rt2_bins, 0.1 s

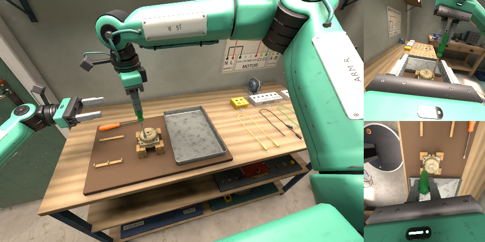R 549 19 294, 0 -1 -100, 98 19 0, 21. L 618 152 259, 0 -100 2, -100 0 0, 75. Base. Camera 136 -20 582, 71 -19 -68, -26 -97 0

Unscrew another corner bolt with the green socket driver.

0 128 132 128 129 128 84 255 128 128 128 128 128 128 80 128 128 128
